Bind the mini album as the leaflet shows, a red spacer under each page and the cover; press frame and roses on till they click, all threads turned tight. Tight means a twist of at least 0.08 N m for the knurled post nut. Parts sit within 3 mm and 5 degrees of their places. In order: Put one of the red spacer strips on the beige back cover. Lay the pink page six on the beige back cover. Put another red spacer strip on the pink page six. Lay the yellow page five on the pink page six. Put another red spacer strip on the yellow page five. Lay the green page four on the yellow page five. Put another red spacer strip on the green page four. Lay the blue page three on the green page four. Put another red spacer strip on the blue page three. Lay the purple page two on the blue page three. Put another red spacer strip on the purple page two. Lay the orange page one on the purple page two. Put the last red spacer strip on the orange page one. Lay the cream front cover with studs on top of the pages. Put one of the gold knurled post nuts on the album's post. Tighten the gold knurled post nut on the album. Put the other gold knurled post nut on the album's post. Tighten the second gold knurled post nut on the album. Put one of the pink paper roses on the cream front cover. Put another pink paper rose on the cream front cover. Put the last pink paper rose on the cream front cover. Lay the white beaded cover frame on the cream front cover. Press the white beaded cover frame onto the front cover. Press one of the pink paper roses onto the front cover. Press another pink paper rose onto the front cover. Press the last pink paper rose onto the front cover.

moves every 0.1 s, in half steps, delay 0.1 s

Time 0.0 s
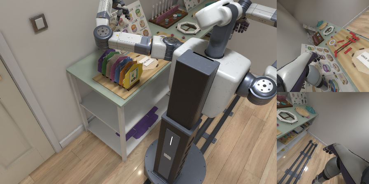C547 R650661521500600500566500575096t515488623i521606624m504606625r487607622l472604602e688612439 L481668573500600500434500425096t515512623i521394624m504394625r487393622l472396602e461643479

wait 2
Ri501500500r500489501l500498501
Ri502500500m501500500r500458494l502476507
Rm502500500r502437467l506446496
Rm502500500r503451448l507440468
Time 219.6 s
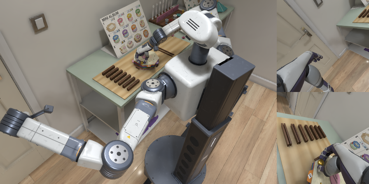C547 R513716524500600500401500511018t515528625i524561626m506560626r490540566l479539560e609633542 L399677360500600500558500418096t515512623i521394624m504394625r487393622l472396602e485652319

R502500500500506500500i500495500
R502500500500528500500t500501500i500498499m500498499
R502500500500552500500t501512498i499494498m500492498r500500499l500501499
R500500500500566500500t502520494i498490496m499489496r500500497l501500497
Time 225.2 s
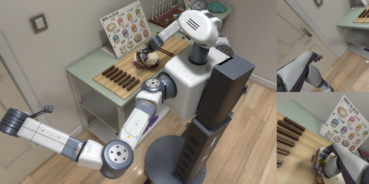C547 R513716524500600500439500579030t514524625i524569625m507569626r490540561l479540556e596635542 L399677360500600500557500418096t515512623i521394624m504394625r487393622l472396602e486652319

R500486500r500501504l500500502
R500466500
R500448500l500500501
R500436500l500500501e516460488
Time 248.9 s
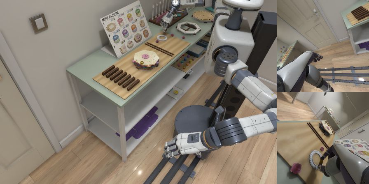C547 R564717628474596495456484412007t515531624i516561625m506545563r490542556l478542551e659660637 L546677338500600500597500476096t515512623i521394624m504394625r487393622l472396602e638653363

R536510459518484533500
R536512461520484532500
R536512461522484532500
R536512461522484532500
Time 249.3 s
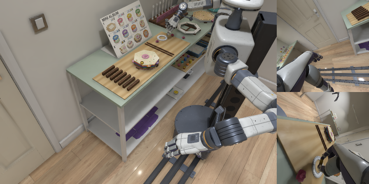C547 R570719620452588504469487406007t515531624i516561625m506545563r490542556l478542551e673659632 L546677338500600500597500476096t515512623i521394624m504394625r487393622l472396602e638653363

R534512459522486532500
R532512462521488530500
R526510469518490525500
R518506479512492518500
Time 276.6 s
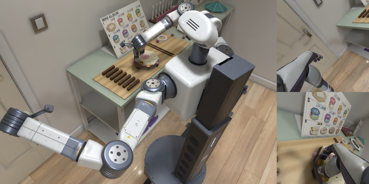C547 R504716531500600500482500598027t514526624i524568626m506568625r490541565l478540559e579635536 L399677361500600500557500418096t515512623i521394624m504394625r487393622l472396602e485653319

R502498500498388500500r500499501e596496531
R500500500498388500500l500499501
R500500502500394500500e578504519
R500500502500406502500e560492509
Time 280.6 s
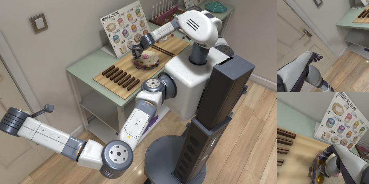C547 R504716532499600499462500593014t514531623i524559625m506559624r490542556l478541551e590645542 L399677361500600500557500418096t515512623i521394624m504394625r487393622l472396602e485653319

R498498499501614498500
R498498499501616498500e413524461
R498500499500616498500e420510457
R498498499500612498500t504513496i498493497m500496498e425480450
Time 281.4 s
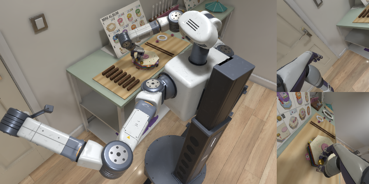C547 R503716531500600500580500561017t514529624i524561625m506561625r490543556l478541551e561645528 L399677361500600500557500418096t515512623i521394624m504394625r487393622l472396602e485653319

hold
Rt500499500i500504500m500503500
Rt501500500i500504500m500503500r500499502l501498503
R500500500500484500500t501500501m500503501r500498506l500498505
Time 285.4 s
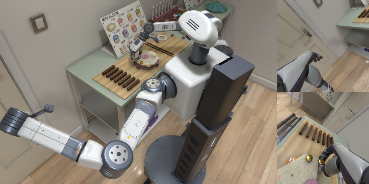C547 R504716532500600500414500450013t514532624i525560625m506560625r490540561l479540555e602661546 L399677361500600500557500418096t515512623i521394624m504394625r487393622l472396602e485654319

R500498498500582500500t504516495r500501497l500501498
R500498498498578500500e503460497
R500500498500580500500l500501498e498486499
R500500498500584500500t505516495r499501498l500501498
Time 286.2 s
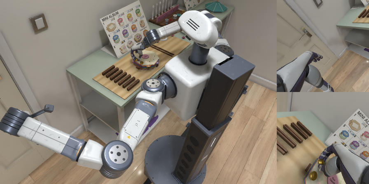C547 R504716531500600499425500566013t515532624i524560625m506560625r490542556l478542551e599651545 L399677361500600500557500418096t515512623i521394624m504394625r487393622l472396602e485654319

R498498499502614500500e398502477
R498498500500616498500
R498498500500616498500e400510466
R498498500500616498500e405504461
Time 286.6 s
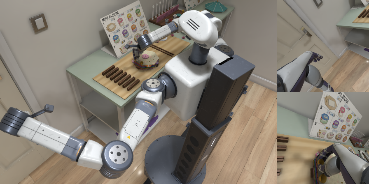C547 R504716531499600499482500598013t515532624i524560625m506560625r490543556l478542551e585652542 L399677361500600500557500418096t515512623i521394624m504394625r487393622l472396602e485654319

R498498499501616496500e405482452
R498498499499618496500e409458445
R498498500500612498500t503513496i499493498m500494497e422456446
R498498500500590498500t501505499i500497499m500498499e442468456
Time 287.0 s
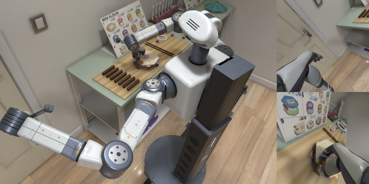C547 R504716531499600500555501583013t515532624i524560625m506560625r490543556l478542551e568649534 L399677361500600500557500418096t515512623i521394624m504394625r487393622l472396602e485654319

R498498500500558498500t500499500i500501500m500501500e464478469
R498498500500528498500t501497500i500503500m500503500
R500498500t501495500i499505500m500504500
Rt501495500i499506500m500506500r500499502l500500502
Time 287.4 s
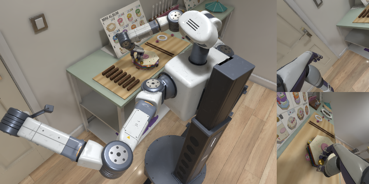C547 R503716532500600500581500559020t515528624i524563625m506564625r490543556l478542551e560644527 L399677361500600500557500418096t515512623i521394624m504394625r487393622l472396602e485654319

Rt500497500m500505500r500498506l501498505
Rm500502500r500499505l501497504
R500500498500482500500r500497504l501498504
R500500500500442500500r500498504l500500503
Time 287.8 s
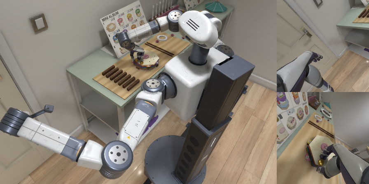C547 R503716531500600500579500562027t515525624i523567625m506568625r490541561l479539556e560644527 L399677361500600500557500418096t515512623i521394624m504394625r487393622l472396602e485654319

R500500500500406500500l500500503e544464523
R502498501500388500500
R502498500500386500500r500501501e566460530
R500500500500386500500r500501501
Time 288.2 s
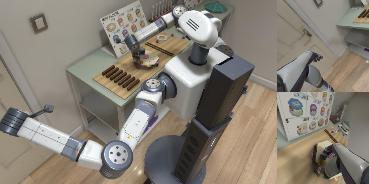C547 R503716531500600500531500595027t515525624i523567625m506568625r490539564l478539559e567639531 L399677361500600500557500418096t515512623i521394624m504394625r487393622l472396602e485654319

R500500500500386500500r500501501l500500501e584476534
R500500500500388500500
R502500500498388500500r500500501e598492533
R500500500498386500500
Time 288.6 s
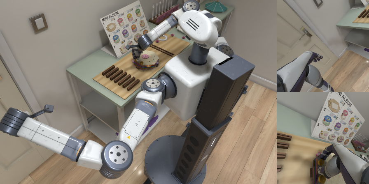C547 R503716531500600500457500590027t515525624i523567625m506568625r490540566l478539560e583634537 L399677361500600500557500418096t515512623i521394624m504394625r487393622l472396602e485654319

R500500502499392502500e585504521
R500500502500404502500
R500500502498414500500e539484501
R499500502498424500500
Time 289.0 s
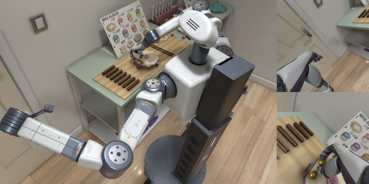C547 R504716531501600500406501534027t515525624i523567625m506568625r490540566l478539560e600634542 L399677361500600500557500418096t515512623i521394624m504394625r487393622l472396602e485654319

R497498505499432502500
R499498502500436502500e522542515
R499498502500436502500e524580523
R500500502500430500500e524614525
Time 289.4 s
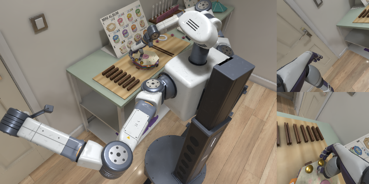C547 R503715531500600500400500496027t515525624i523567625m506568625r490540566l478539560e603636543 L399677361500600500557500418096t515512623i521394624m504394625r487393622l472396602e485654319

R500502502500424500500e504628518
R500502500500416500500e483618506 Le500504500
R500502500500406500500
R500500500500392500500
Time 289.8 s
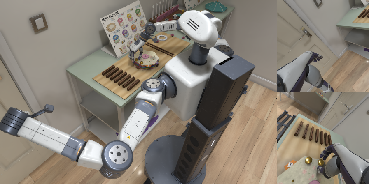C547 R504716531501600500420500440027t515525624i523567625m506568625r490540566l478539560e602662546 L399677361500600500557500418096t515512623i521394624m504394625r487393622l472396602e485654319

R498500500500386502500
R500500498500390502500t500504500i501496500m500495500
R500500500500418500500e423496477
R500500500502448500500t500504500i500495500m500495500 Le502492500
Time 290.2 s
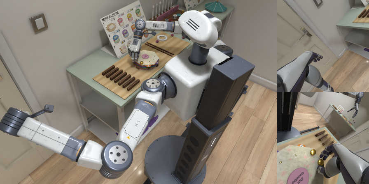C547 R503716531499600499471499404023t515527624i524565625m506565625r490540566l478539560e589666543 L399677361500600500557500418096t515512623i521394624m504394625r487393622l472396602e485654319

R500498502502478500500t500499500i500495500m500495500
R500498500502492500500i500495500m500495500
Ri500495500m500495500
R500502502502510500500t500503499i499499499m500499499
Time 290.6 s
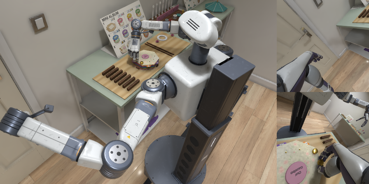C547 R503716531499600499486499401018t515527624i524560626m506560626r490540566l478539560e582665541 L399677361500600500557500418096t515512623i521394624m504394625r487393622l472396602e485653319

R500502502502548500500t501508498i499497498m500497498r500500498l501500498
R501502504500586500500t501513497i499495498m500495497r500500497
R502500501500610500500i499494498r500500497l501500497
R502500501500612500500t501512497i498493498m499494497r500500497e593478519
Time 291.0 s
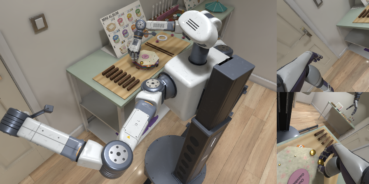C547 R503716531500600500443501418014t515531623i524560625m507560625r490540563l479539558e594665544 L399677361500600500557500418096t515512623i521394624m504394625r487393622l472396602e485653319

R500498500500604500500t502512496i498492497m499492496r500500497l501500497e577452515
R500498500499594502500t502513496i498491497r500500497
R500500500499586502500r500500497l500500498e537436502
R500498500500580502500r500500497l500500498
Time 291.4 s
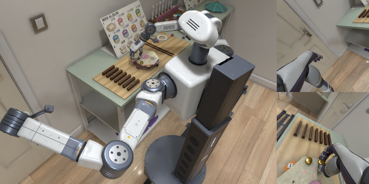C547 R503716531500600500405500469014t515531623i524560625m506559625r490540560l479539554e606655546 L399677361500600500557500418096t515512623i521394624m504394625r487393622l472396602e485653319

R500498500500576500500
R500500498500576500500t501508498i499494498m500495498r500501498l500501498e492450494
R501500498500580500500
R500498500500582500500t501510498m500494498
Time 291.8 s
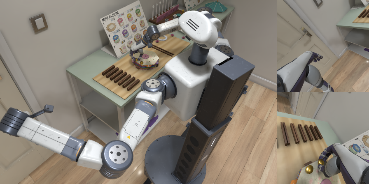C547 R504716531500600500402500520014t514530623i524560625m506560625r491540557l479540552e605645545 L399677361500600500557500418096t515512623i521394624m504394625r487393622l472396602e485653319

R500500500500592500500t502512497i499493498m500493497r499501499l500501499
R498500500500604500500t502514496i498492497m500492496e439496492
R500500500500612500500t502512497i499493498m500493497r499502499l500501499
R498498500500614500500t502514496i498492498e404496477
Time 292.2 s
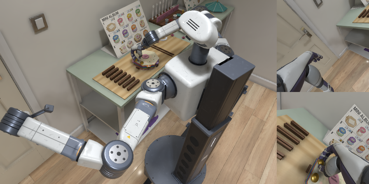C547 R504716531500600499435500576014t514530624i524559625m506559625r490542556l478541551e595645543 L399677361500600500557500418096t515512623i521394624m504394625r487393622l472396602e485653319

R498500500502616500500
R498500500501616498500e398510466
R500500498500616498500i499493497
R500500498500616498500e415520462
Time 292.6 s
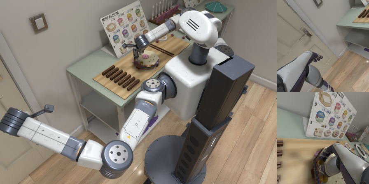C547 R503716532499600500495500600014t514530624i523559625m506559625r490542556l478542551e581646539 L399677361500600500557500418096t515512623i521394624m504394625r487393622l472396602e485653319

R500500498500616498500e421516459
R500500498500614498500e425486452
R500500498498596499500t501507498i499497499m500496498e441476456
R500498498498568499500t500499500i500501500m500501500e462476468
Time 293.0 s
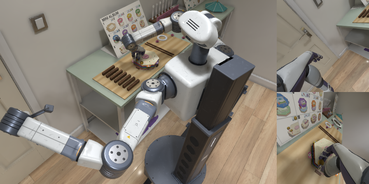C547 R504716532500600501566500575014t514530624i524559625m506559625r490542556l478542551e566648532 L399677361500600500557500418096t515512623i521394624m504394625r487393622l472396602e485653319

R500500498498536500500t500497500i500502500m500502500
Rt501495500i500504500m500503500
R500500498i500504500m500503500
Rt500499500i500503500
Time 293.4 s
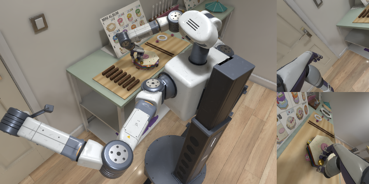C547 R503716531500600500581500558023t514526624i524564625m507564625r490542556l478542551e560645528 L399677361500600500557500418096t515512623i521394624m504394625r487393622l472396602e485653319

Rt501500500i500503500m500504500r500498503l500499501
R500500500500490500500i500503500r500498506l501498505
R500500500500452500500r500498506l500499504e518476508
R500500502500412500500r500500503l500499503
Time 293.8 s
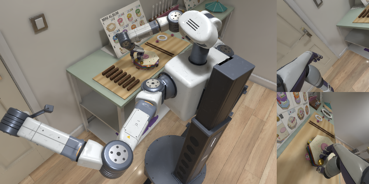C547 R503716531500600500578500562026t515526624i524567625m507567625r490540560l478540554e561645528 L399677361500600500557500418096t515512623i521394624m504394625r487393622l472396602e485653319

R502500500500388500500t500500501r500500502l500500502
R502500500500384500500r500500502e567464532
R500500500500384500500l501500502
R500500500500384500500r500500502e584474534
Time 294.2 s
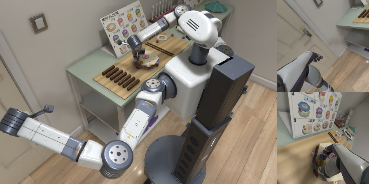C547 R503716531500600500507500600027t515526625i524567625m507567625r490540564l478540557e574637534 L399677361500600500557500418096t515512623i521394624m504394625r487393622l472396602e485653319

R500500500500384500500r500500502l500500502
R502498500500382500500e600492534
R502500500498384500500l500500501
R500500502499388502500e589502522
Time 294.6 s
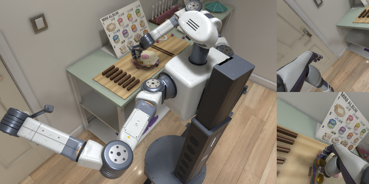C547 R503716531501600500442500581027t515526625i524567625m507568625r490540566l478540559e587635539 L399677361500600500557500418096t515512623i521394624m504394625r487393622l472396602e485653319

R500500502499400502500e566494511
R500500502500414502500e539482501
R499500502498426500500t500506500i500496500m500495500
R497500505500442502500
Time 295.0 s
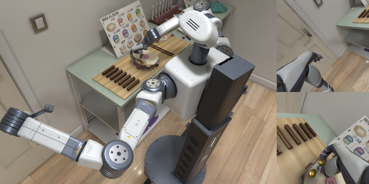C547 R504716531501600500405500530026t515526625i524567625m507567625r490540566l478540559e600634542 L399677361500600500557500418096t515512623i521394624m504394625r487393622l472396602e485653319

R497500503499460502500t500506500i500496500m500495500
R498502500500478502500t500501500i500496501m500495500
Rt500501499i500496500m500495500
Ri499494500m500500499
